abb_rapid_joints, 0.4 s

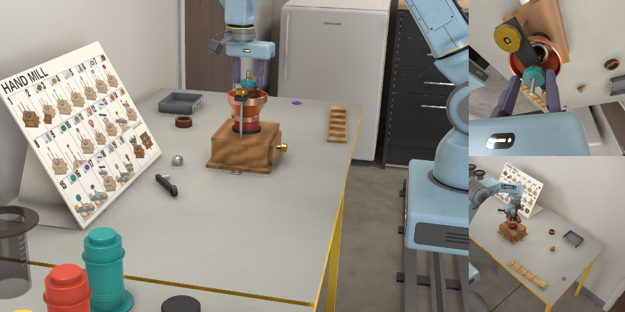R joints 13 29 17 93 -29 70 88, 580 -5 954, 0 0 -100, 99 -17 0, 44. Torso joints 427. Base. Camera 230 1432 1312, 23 -91 -35, -97 -25 2
MoveAbsJ [12.5,28.7,17.3,93.2,-28.7,70.0,87.8], vmax, fine, tool0;
g_MoveTo 43.8;
Set_torso [427.3];
Set_base [0.0,0.0,0.0];

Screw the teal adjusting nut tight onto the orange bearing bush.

MoveAbsJ [18.7,29.7,29.1,94.2,-35.7,71.0,43.4], vmax, fine, tool0;
Set_base [0.0,0.1,0.0];
